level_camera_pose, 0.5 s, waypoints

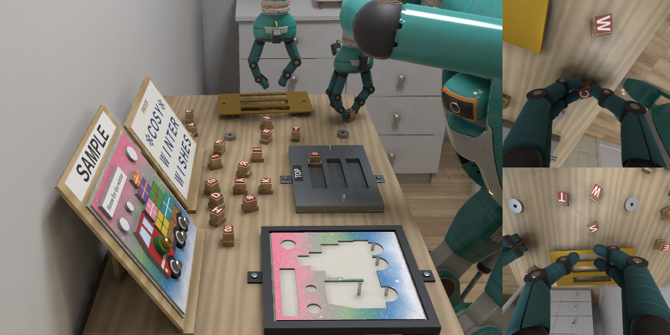R 45 455 1202, -1 100 0, -100 -1 -7, 20, tips 0 -19 146, 12 18 147, -12 19 146. L 216 529 1216, -1 100 0, 92 1 38, 13, tips 0 14 144, 12 -14 145, -12 -17 146. Base. Camera 1408, 0 49 87, 100 1 0
R511614550499600500400499493020t500500500i500500500m500500500 L554632554499600500592501538013t500500500i500500500m500500500 B500500500

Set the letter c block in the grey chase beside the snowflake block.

R511614561499600500400499493021t500499500 L553618551498600500587502549000t500496499i500503500m500507498
